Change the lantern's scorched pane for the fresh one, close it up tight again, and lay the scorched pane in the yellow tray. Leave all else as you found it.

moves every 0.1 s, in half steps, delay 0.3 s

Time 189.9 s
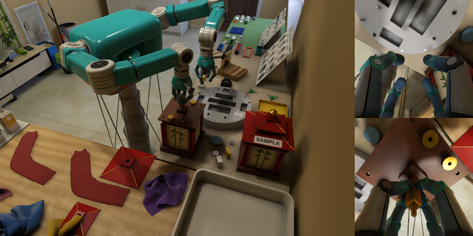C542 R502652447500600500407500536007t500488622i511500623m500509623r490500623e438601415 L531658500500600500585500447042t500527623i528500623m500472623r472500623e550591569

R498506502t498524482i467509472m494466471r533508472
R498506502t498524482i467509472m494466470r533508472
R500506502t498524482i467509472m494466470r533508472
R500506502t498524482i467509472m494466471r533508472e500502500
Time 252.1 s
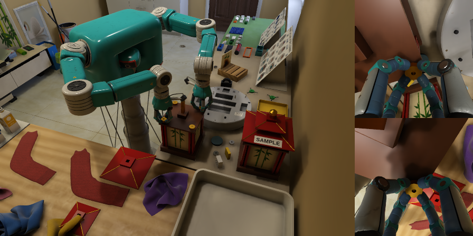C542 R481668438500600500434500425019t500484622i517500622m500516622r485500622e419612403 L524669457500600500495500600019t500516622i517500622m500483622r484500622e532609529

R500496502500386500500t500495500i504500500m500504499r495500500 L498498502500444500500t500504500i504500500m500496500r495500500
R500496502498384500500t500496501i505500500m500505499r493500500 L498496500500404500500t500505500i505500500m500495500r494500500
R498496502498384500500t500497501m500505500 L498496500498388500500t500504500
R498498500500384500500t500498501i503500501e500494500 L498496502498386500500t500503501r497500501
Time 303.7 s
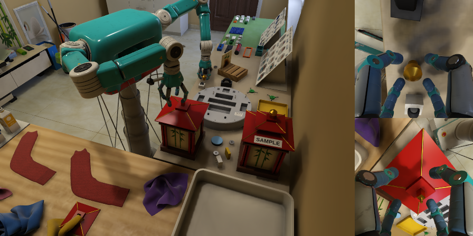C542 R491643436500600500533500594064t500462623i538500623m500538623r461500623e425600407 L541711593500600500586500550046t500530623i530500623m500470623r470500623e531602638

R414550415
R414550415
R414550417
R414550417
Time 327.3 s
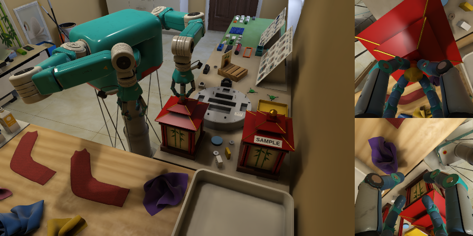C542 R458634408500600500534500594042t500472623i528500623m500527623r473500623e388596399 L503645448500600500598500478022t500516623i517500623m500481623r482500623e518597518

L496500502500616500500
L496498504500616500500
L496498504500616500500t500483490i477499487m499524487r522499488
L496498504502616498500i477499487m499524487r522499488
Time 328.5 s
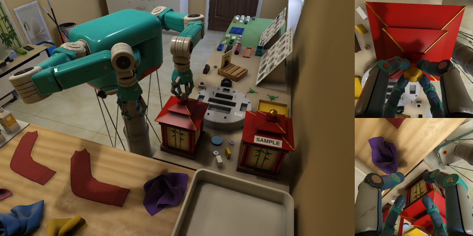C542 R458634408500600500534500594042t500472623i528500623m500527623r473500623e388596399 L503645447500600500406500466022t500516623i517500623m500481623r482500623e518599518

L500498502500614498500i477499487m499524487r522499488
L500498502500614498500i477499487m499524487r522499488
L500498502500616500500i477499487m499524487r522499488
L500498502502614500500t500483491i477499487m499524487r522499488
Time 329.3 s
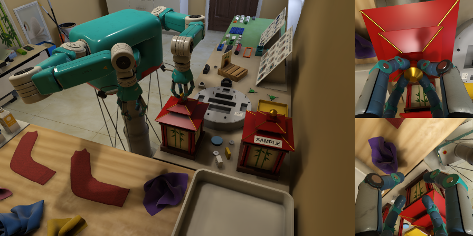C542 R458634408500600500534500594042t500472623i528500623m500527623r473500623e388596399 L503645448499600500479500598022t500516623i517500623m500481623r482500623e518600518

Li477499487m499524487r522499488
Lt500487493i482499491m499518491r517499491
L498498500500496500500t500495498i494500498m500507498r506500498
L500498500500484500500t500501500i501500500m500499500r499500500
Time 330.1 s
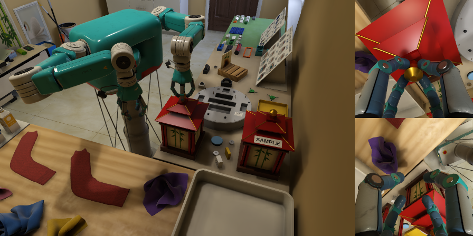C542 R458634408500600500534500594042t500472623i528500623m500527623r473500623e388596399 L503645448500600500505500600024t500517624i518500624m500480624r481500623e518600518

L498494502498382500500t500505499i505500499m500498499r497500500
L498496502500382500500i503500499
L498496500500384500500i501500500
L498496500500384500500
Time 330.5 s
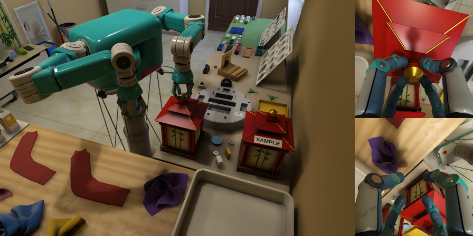C542 R458634408500600500534500594042t500472623i528500623m500527623r473500623e388596399 L503645448500600500434500575033t500522624i522500624m500476623r477500623e518600518

L498494502498382500500
L498494502498382500500
L500496500500382500500
L500496500500384500500
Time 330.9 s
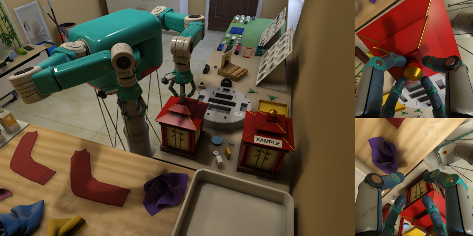C542 R458634408500600500534500594042t500472623i528500623m500527623r473500623e388596399 L503645448500600500400500497036t500525623i525500623m500475623r476500623e518599518

L498496502500384500500
L498496502498384500500
L500496502498382500500
L500494502500382500500
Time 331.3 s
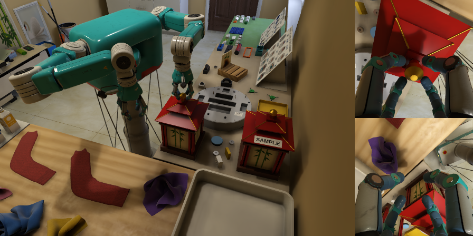C542 R458634408500600500534500594042t500472623i528500623m500527623r473500623e388596399 L503645447500600500439500421036t500525623i525500623m500475623r476500623e518598518

L498494502500382500500
L498496500500384500500
L498496500500384500500
L498496502498382500500e502502500
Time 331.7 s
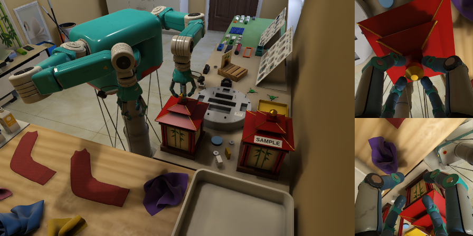C542 R458634408500600500534500594042t500472623i528500623m500527623r473500623e388596399 L503644448500600500522500402036t500525623i525500623m500475623r476500623e518597518

L498496502498382500500
L500496502500384502500
L500494502500384500500
L498496502500382500500
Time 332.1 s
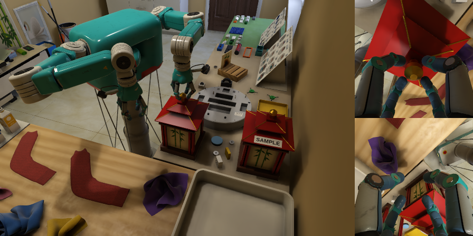C542 R458634408500600500534500594042t500472623i528500623m500527623r473500623e388596399 L503644447500600500589500455036t500525623i525500623m500475623r476500623e518597518

L498496502500382500500
L498496502500392500500
L498496502500432500500
L498496502500476500500
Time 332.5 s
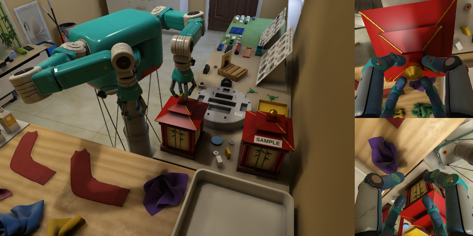C542 R458634408500600500534500594042t500472623i528500623m500527623r473500623e388596399 L503644448500600500592500539036t500525623i525500623m500475623r476500623e518596518

hold
hold
L498494502500502500500t500497500i496500500m500503500r504500500
L498496502500506500500t500490500i490500500m500510500r510500500
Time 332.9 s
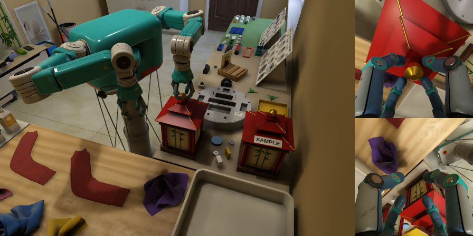C542 R458634408500600500534500594042t500472623i528500623m500527623r473500623e388596399 L503644448500600500560500580036t500525623i525500623m500475623r476500623e518595518

L500496500498508500500t500497499i494500498m500505498r506500498
L500496500498516500500t500499500i497500500m500502500r502500500
L498496502500554500500t500499500i497500499m500502499r503500499
L498496502502594500500t500492497i488500495m500511496r512500495
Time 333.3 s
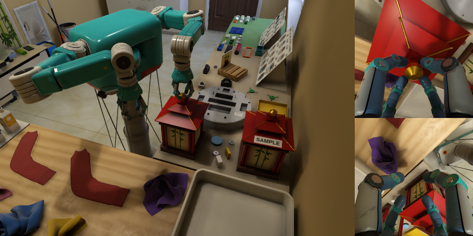C542 R458634408500600500534500594042t500472623i528500623m500527623r473500623e388596399 L503644448500600500562500578027t500520623i520500623m500480623r480500623e518595519

L498496502500612500500t500486494i480500490m500520491r520500490
L498496502500616500500t500485492i477500487m500522488r523500487
L500496502500618498500t500486493i478500488m500521489
L498496502500618498500i479500488
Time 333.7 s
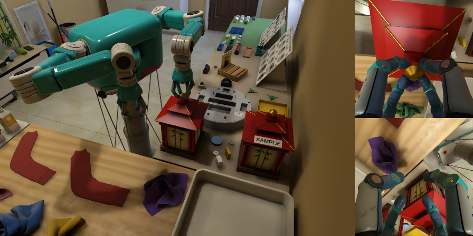C542 R458634408500600500534500594042t500472623i528500623m500527623r473500623e388596399 L503644448500600500592500540024t500518622i518500623m500481622r481500623e518595518

L498496502500616500500
L498496502500616500500
L498496502500618500500
L498496502500616498500
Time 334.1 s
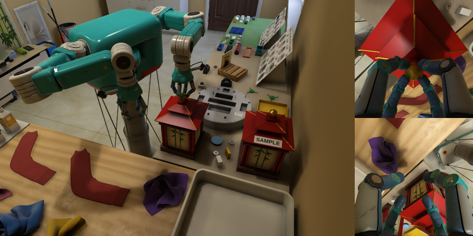C542 R458634408500600500534500594042t500472623i528500623m500527623r473500623e388596399 L503644448500600500589500455022t500518622i517500622m500482622r482500622e518596518

L498496502500616498500
L498496502500618500500
L498496502500618500500
L498496502500616500500
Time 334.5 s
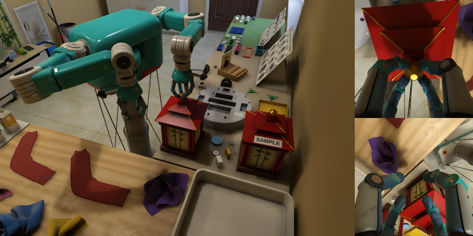C542 R458634408500600500534500594042t500472623i528500623m500527623r473500623e388596399 L503644447500600500524500403022t500518622i517500622m500482622r482500622e518597518

L498496502500616500500
L498496502500616500500
L498496504500616500500
L498496504500616500500
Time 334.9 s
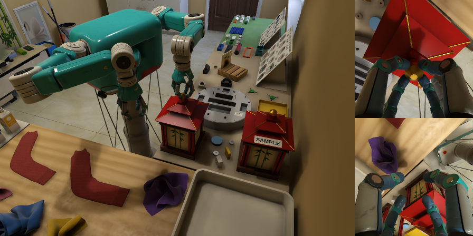C542 R458634408500600500534500594042t500472623i528500623m500527623r473500623e388596399 L503644447500600500440500420022t500518622i517500622m500482622r482500622e518598518

L498496504500616500500
L498496504500618498500
L498496504500618498500
L498496504500618500500
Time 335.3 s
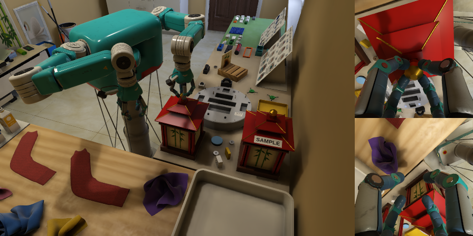C542 R458634408500600500534500594042t500472623i528500623m500527623r473500623e388596399 L503644447500600500400500493022t500518622i517500622m500482622r482500622e518598518

L500496504500616500500
L500496502500616500500
L500496502502616498500
L500496502500610498500
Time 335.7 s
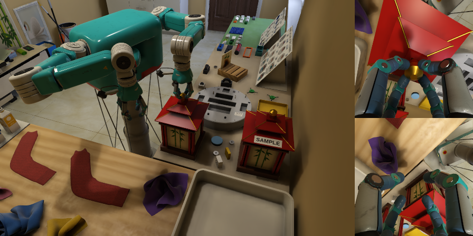C542 R458634408500600500534500594042t500472623i528500623m500527623r473500623e388596399 L503644448500600500431500573022t500517622i517500622m500482622r482500622e518599518

L500496502500570500500
hold
hold
hold
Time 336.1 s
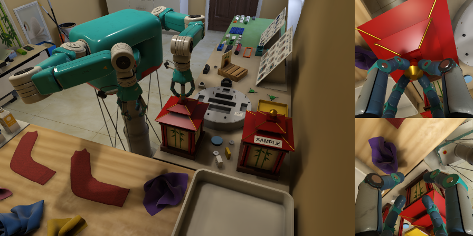C542 R458634408500600500534500594042t500472623i528500623m500527623r473500623e388596399 L503644448500600500505500600022t500517622i517500622m500482622r482500622e518599518

L500496502500496500500t500493497i489500495m500511495r512500495
L500496502500486500500t500501500i499500500m500501500r501500500
L500496502500448500500t500502500i501500500m500499500r499500500
L498496502500406500500t500503500i502500500m500498500r497500500e500504500
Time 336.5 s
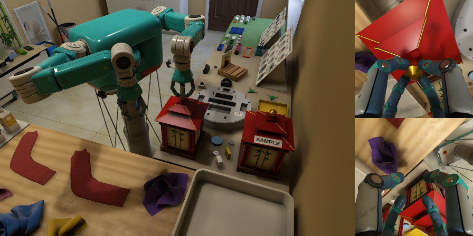C542 R458634408500600500534500594042t500472623i528500623m500527623r473500623e388596399 L503644448500600500509500600022t500517622i517500622m500482622r482500622e518599518

L498496502500386500500t500503500i503500500m500497500r496500500
L498496502500384500500t500507500i507500500m500493500r492500500
L498496502500382500500i508500500m500492500
L498496502500382500500t500505500i506500500m500494500
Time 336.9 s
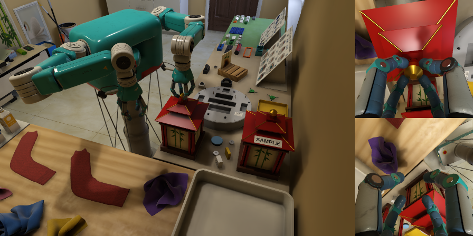C542 R458634408500600500534500594042t500472623i528500623m500527623r473500623e388596399 L503644448500600500461500592028t500520622i520500623m500479623r480500623e518599518

L498496500500382500500t500503501
L500496500498384500500
L498498502498384500500r499500500
L498496502500382500500
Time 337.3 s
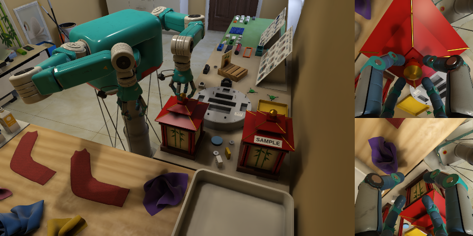C542 R458634408500600500534500594042t500472623i528500623m500527623r473500623e388596399 L503644448500600500404500529041t500527622i527500623m500472623r473500623e518599518

L498496500500382500500
L498496500500382500500e498502498
L500496502500382500500
L500496502498382500500
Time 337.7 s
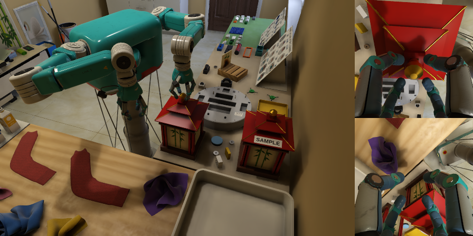C542 R458634408500600500534500594042t500472623i528500623m500527623r473500623e388596399 L503644448500600500417500445043t500528623i528500623m500472623r472500623e518598518

L498496502498382500500
L498496502500384500500
L500496500500384500500
L498496500500384500500
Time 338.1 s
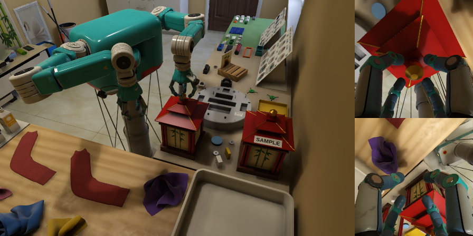C542 R458634408500600500534500594042t500472623i528500623m500527623r473500623e388596399 L503644448500600500489500401043t500528623i528500623m500472623r472500623e518598518

L498496502500382500500
L498496502500382500500
L500496502498384500500
L498496502498384500500e502500500
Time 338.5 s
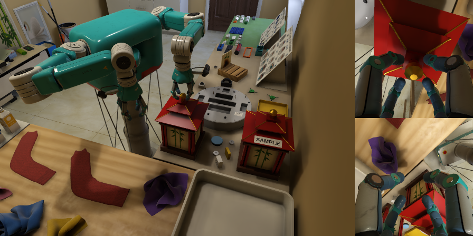C542 R458634408500600500534500594042t500472623i528500623m500527623r473500623e388596399 L503644447500600500570500428043t500528623i528500623m500472623r472500623e518597518

L498496502500384502500
L498498502500384502500
L500496502500384500500
L498496502500390500500
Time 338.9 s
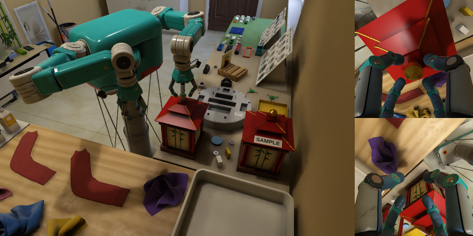C542 R458634408500600500534500594042t500472623i528500623m500527623r473500623e388596399 L503644448500600500600500508043t500528623i528500623m500472623r472500623e518596519

L498496502500430500500
L498496502500474500500
hold
hold
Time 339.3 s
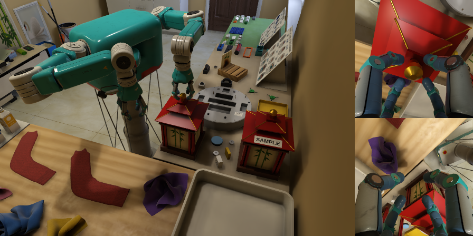C542 R458634408500600500534500594042t500472623i528500623m500527623r473500623e388596399 L503644448500600500564500577043t500528623i528500623m500472623r472500623e518595519

L500496500500504500500t500495500i496500500m500503500r504500500
L500496500500506500500t500488500i488500500m500511500r512500500
L498496502500508500500t500487500
L498496502500516500500t500494500i493500500m500511500r510500500
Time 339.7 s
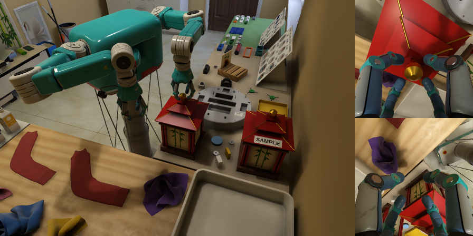C542 R458634408500600500534500594042t500472623i528500623m500527623r473500623e388596399 L503644448500600500560500580043t500528623i528500623m500472623r472500623e518595519

L498496502500554500500m500505500
L498496502500594500500t500495497i493500497m500506497r506500497
L498498502500614500500t500488494i485500492m500514492r514500492
L498498502500618498500t500487493i482500491m500516491r517500490
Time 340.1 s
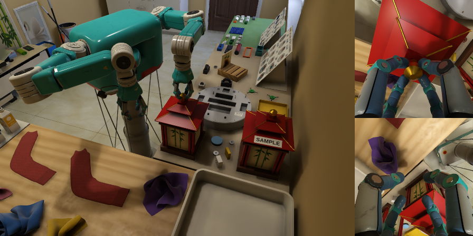C542 R458634408500600500534500594042t500472623i528500623m500527623r473500623e388596399 L503644448500600500569500572025t500518624i520500624m500480624r481500624e518595519

L498496502500618498500t500488494i484500492r516500491
L498494502500616500500i484500492
L498494502500616500500t500487494i482500491m500518491r518500491
L498494502500616500500t500485492i480500489m500520489r521500489
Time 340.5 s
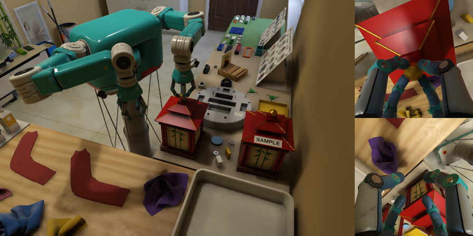C542 R458634408500600500534500594042t500472623i528500623m500527623r473500623e388596399 L503645448500600500600500497023t500517623i518500623m500481623r482500623e518596518

L498494502500618500500t500484492i478500488m500522488r522500488
L498494502500616500500
L498494504500616498500m500521488
L498494504500618498500
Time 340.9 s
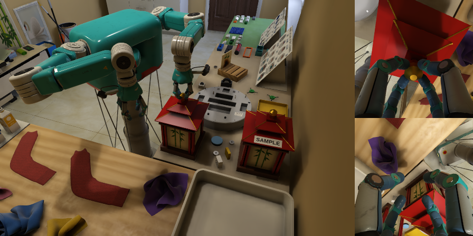C542 R458634408500600500534500594042t500472623i528500623m500527623r473500623e388596399 L503645447500600500562500422022t500517623i518500623m500481623r482500623e518597518

L498494504500618500500
L498494504500616500500
L498494504500616500500
L500494504500616500500
